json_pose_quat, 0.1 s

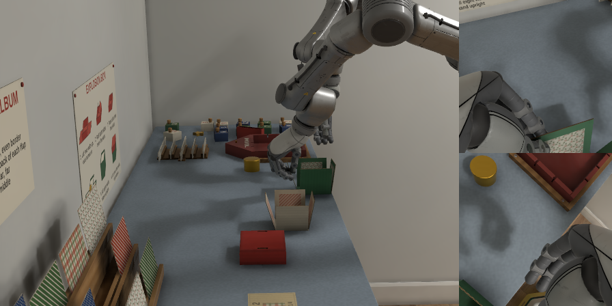R 516 -150 126, -4 58 -82, 12 -81 -58, 27, tips 15 29 134, 25 73 135, 7 72 135, -11 73 131. L 622 -16 71, -22 -42 -88, -97 -1 25, 0, tips 17 -43 134, 24 -56 135, 7 -56 135, -11 -51 131. Base. Camera 744 1726 591, 2 -97 -26, -100 -1 -3
{"right": {"position": [0.516, -0.150, 0.126], "rotation": [0.303, -0.951, -0.065, -0.001], "gripper": 0.027, "thumb": [0.015, 0.029, 0.134], "index": [0.025, 0.073, 0.135], "middle": [0.007, 0.072, 0.135], "ring": [-0.011, 0.073, 0.131]}, "left": {"position": [0.622, -0.016, 0.071], "rotation": [0.236, 0.709, -0.661, 0.067], "gripper": 0.000, "thumb": [0.017, -0.043, 0.134], "index": [0.024, -0.056, 0.135], "middle": [0.007, -0.056, 0.135], "ring": [-0.011, -0.051, 0.131]}, "base": [0.000, 0.000, 0.000]}

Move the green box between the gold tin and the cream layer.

{"right": {"position": [0.517, -0.168, 0.133], "rotation": [0.223, -0.947, -0.233, 0.001], "gripper": 0.045, "thumb": [0.013, 0.019, 0.134], "index": [0.025, 0.083, 0.135], "middle": [0.007, 0.084, 0.135], "ring": [-0.011, 0.084, 0.131]}, "left": {"position": [0.666, -0.012, 0.070], "rotation": [0.239, 0.707, -0.662, 0.068], "thumb": [0.015, -0.055, 0.130], "index": [0.023, -0.049, 0.132], "middle": [0.006, -0.050, 0.133], "ring": [-0.011, -0.052, 0.132]}}
